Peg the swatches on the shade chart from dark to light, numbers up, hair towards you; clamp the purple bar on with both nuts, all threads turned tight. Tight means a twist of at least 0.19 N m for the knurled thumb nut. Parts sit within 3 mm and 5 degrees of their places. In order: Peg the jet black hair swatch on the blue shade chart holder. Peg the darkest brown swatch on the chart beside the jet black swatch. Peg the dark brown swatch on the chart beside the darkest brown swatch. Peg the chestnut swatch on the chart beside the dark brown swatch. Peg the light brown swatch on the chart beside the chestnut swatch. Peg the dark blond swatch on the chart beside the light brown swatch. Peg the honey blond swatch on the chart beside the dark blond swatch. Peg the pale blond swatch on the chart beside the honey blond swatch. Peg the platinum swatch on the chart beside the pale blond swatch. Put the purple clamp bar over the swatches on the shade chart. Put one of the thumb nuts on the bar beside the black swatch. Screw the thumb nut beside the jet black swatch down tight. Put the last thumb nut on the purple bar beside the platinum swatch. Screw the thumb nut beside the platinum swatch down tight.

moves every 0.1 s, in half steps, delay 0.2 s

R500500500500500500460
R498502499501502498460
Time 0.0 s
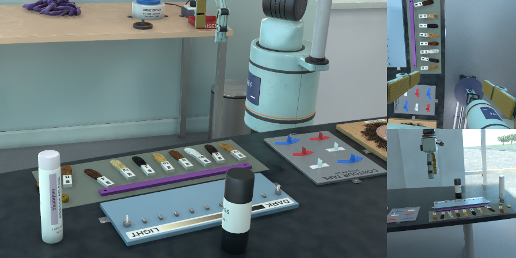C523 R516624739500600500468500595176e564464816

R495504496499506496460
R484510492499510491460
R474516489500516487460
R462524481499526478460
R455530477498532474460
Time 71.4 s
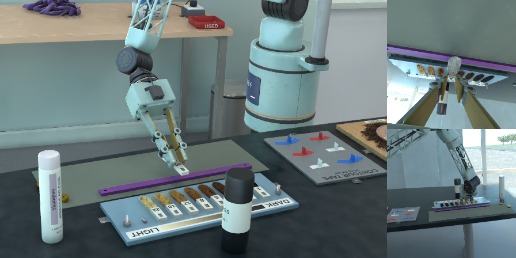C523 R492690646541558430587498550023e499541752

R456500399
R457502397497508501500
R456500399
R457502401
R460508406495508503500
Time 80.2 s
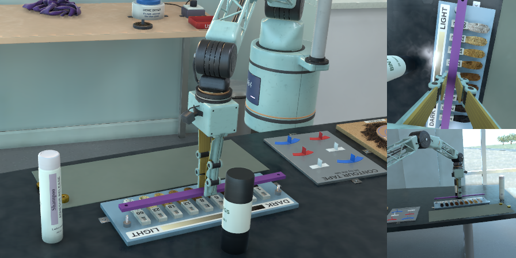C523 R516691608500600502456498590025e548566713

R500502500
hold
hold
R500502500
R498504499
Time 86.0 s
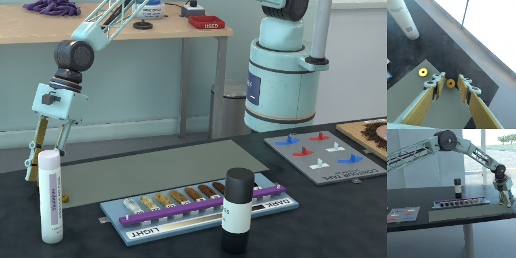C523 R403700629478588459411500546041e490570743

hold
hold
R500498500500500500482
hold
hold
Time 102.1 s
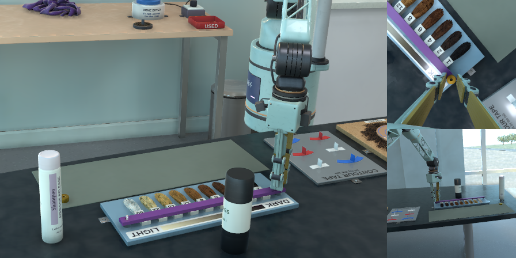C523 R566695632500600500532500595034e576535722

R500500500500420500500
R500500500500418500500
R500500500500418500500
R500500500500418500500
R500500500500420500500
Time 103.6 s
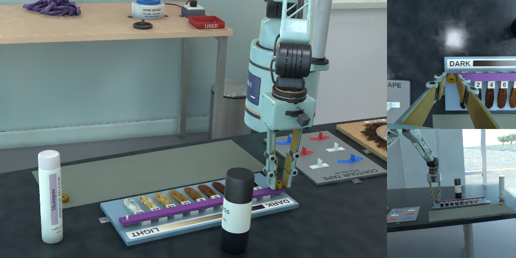C523 R566695632500600500407500462034e576535722

R500500500500418500500
R500500500500418500500
R500500500500420500500
R500500500500418500500
R500500500500418500500
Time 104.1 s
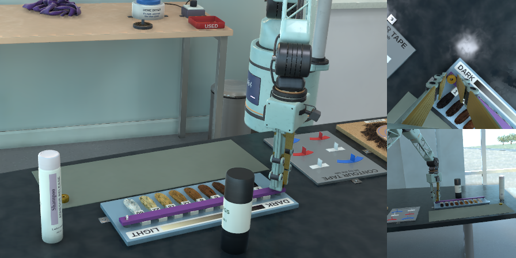C523 R566695632500600500460500408034e576535722

R500500500500418500500
R500500500500418500500
R500500500500418500500
R500500500500420500500
R500500500500420500500
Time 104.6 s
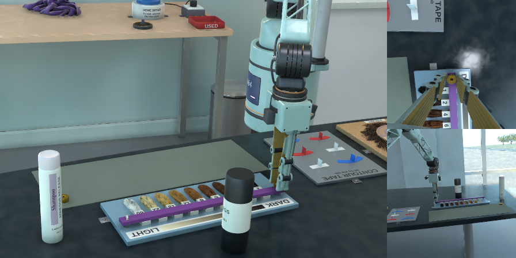C523 R566695632500600500534500406034e576535721

R500500500500418500500
R500500500500432500488
R500500500500464500500
R500500500500490500500
hold
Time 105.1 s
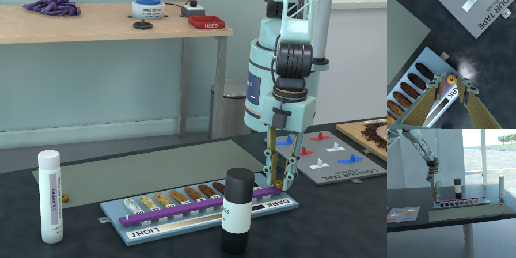C523 R566695632500600500588500452034e576535721

hold
hold
hold
R500500500500534500500
R500500500500568500500
R500500500500582500500
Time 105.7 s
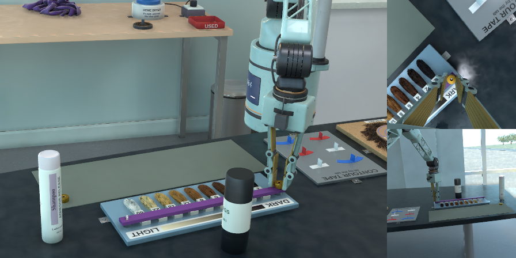C523 R566695632500600500590500456026e576535721

R499500502500580500500
R499500502500580500500
R499500502500582500500
R500500500500582500500
R500500500500582500500
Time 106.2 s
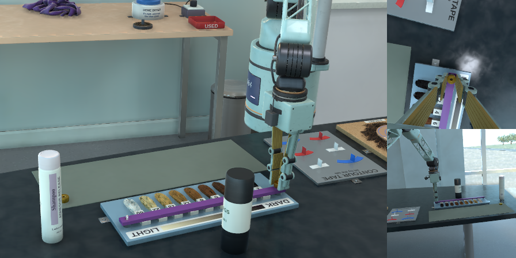C523 R566695632500600500541500409026e576535721

R499500502500582500500
R499500502500582500500
R499500502500580500500
R499500502500580500500
R499500502500582500500
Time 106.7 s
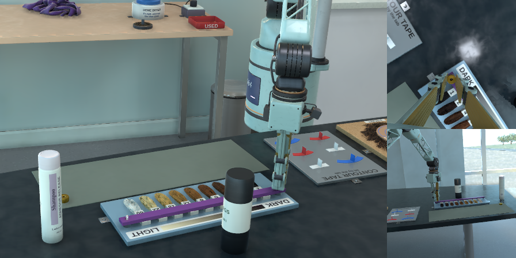C523 R566695632500600500467500406026e576535721

R499500502500582500500
R499500502500582500500
R499500502502582501500
R500500500502582501500
R499500502500582500500
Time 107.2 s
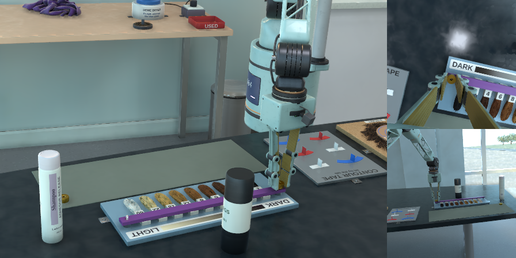C523 R566695632500600500411500455026e576535722

R499500502500580500500
R499500502500582500500
R500500500502582501500
R500498500502582501500
R500498500502580501500
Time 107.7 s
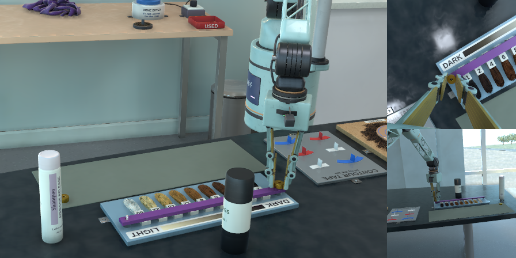C523 R566695632500600500404500529026e576535722

R499498502500580500500
R499498502499582502500
R499498502500582500500
R500498500500582500500
R500498500500582500500
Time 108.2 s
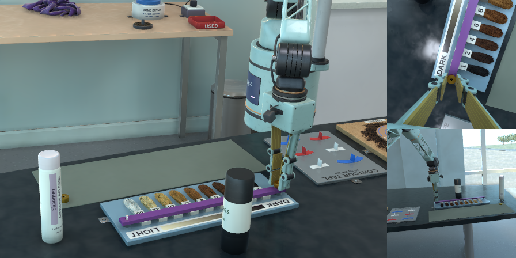C523 R566695632500600500450500587026e576535722

R500498500500582500500
R499498502500582500500
R499498502500582500500
R500498500500580500500
R500498500500580500500
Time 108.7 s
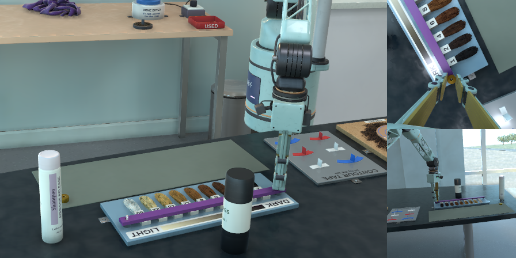C523 R566695632500600500524500597026e576535722

R500498500500582500500
R499498502500582500500
R499498502500582500500
R500498500500582500500
R500498500500572500500
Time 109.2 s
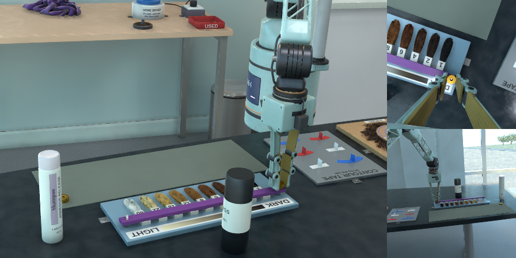C523 R566695632500600500584500554026e576535721

R500498500500540500500
R499498502500512500500
hold
hold
R500500500500498500510
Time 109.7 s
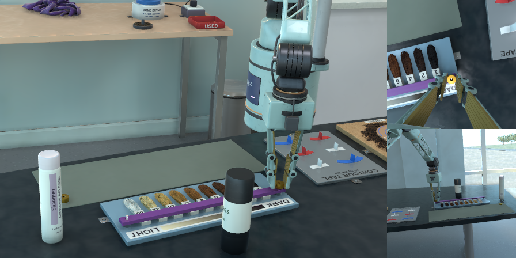C523 R566696632500600500600500508026e576535721

R500500500500492500507
R500500500500464500500
R499500502500434500500
R500500500500420500500
R500500500500418500500
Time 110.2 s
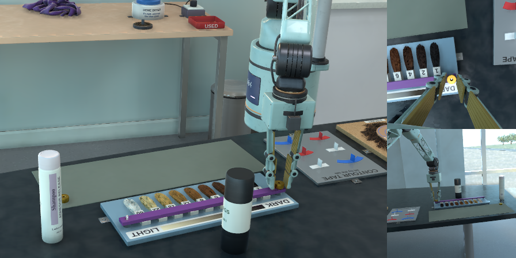C523 R566695632500600500597500526033e576535721

R500500500500418500500
R500500500500418500500
R500500500500418500500
R500500500500418500500
R500500500500418500500
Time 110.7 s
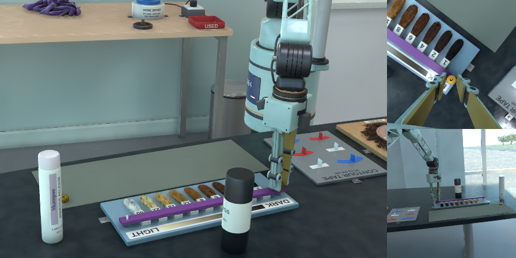C523 R566695632500600500552500585033e576535722

R500500500500418500500
R500500500500418500500
R500500500500418500500
R500500500500418500500
R500500500502418501500
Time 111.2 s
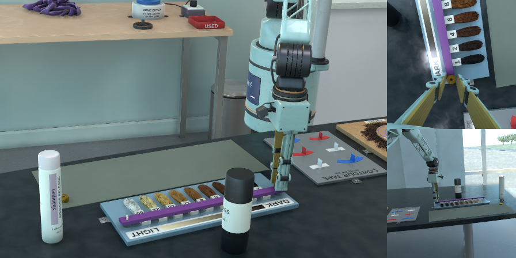C523 R566695632500600500478500598033e576535722

R500500500502418501500
R500500500500420500500
R500500500500418500500
R500500500500418500500
R500502500500420500500
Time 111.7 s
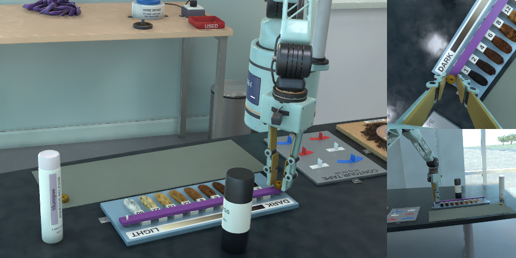C523 R566696632500600500422500562033e576535721

R500500500500418500500
R500498500500418500500
R500500500500418500500
R500500500500420500500
R500500500500418500500
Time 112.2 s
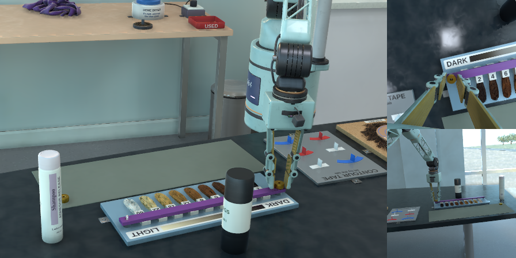C523 R566695632500600500402500483033e576535722

R500500500500418500500
R500500500500418500500
R500500500500420500500
R500500500500418500500
R500500500500418500500
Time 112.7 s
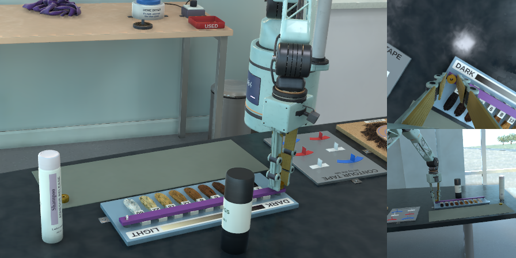C523 R566695632500600500441500419033e576535722

R500500500500418500500
R500500500500420500500
R500500500500420500500
R500500500500420500500
R500500500500418500500
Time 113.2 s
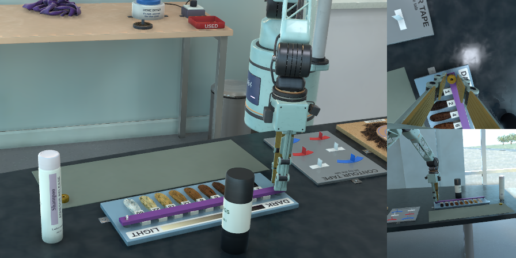C523 R566695632500600500505500400033e576535722

R500500500500418500500
R500500500500418500500
R500500500500418500500
R500500500500432500488
R500500500500464500500
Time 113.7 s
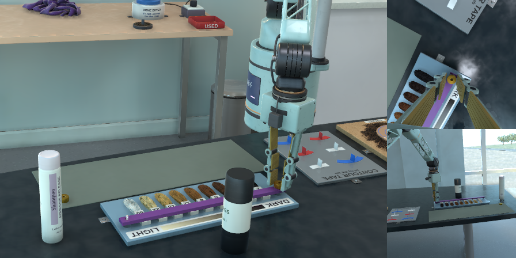C523 R566695632500600500578500437033e576535722

hold
R500500500500500500500
hold
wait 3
R500500500500534500500
R500500500500568500500
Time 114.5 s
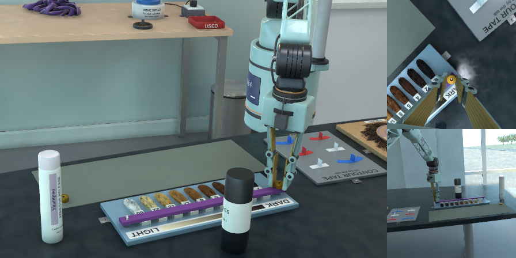C523 R566696632500600500590500457026e576535722

R500500500500582500500
R500500500500582500500
R500500500500580500500
R500500500500582500500
R500500500500582500500
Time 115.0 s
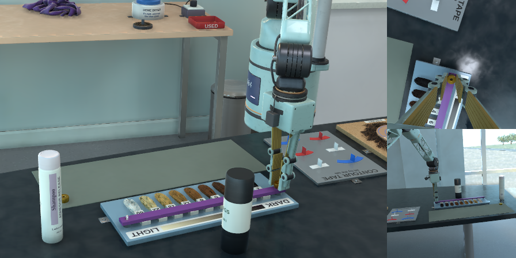C523 R566696632500600500548500413026e576535721

R499500502500582500500
R499500502500582500500
R499500502500582500500
R499500502500582500500
R499500502500582500500
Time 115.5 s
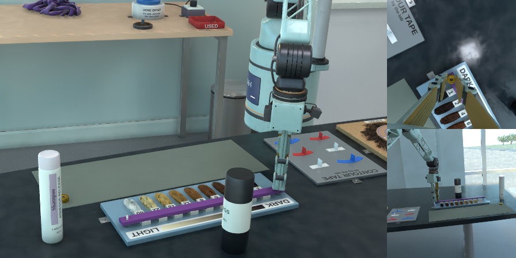C523 R566696632500600500474500403026e576535721

R499500502500582500500
R499500502500580500500
R499500502500580500500
R499500502500582500500
R499500502500582500500
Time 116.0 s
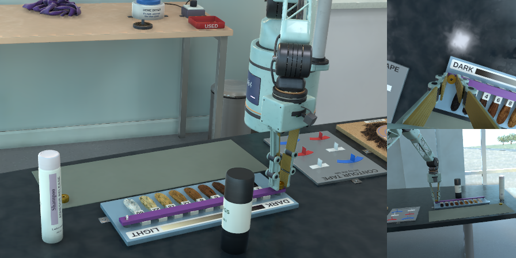C523 R566696631500600500415500447026e576535722

R499500502500582500500
R499500502500582500500
R499500502500582500500
R499500502500582500500
R499498502500582500500
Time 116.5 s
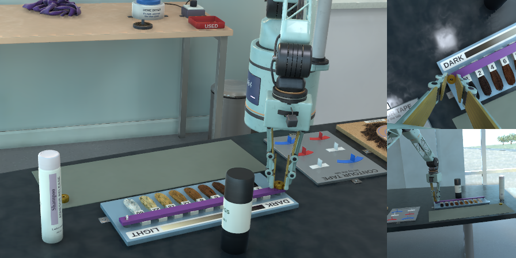C523 R566696631500600500402500521026e576535722

R499498502500582500500
R499498502500582500500
R499498502500582500500
R499498502500580500500
R499498502500580500500
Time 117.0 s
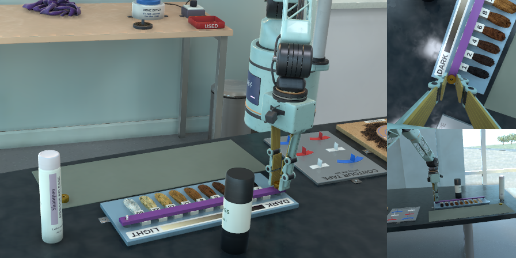C523 R566696632500600500444500583026e576535722

R499498502500582500500
R500498500500582500500
R500498500500582500500
R500498500500582500500
R499498502500580500500
